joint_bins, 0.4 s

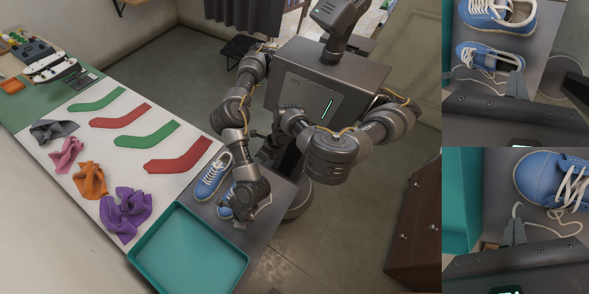R joints 98 -16 -125 58 -62 25 48, 577 41 70, 0 0 -100, -87 -49 0, 1. L joints 106 -10 -104 130 -70 -19 143, 347 -51 140, 27 -24 -93, -96 -8 -26, 0. Torso joints 719. Base. Camera 767 147 920, -41 -39 -83, -65 76 -4

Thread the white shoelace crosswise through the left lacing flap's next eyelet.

138 126 127 130 127 137 47 1 128 128 128 128 128 128 128 1 128 128 128 128
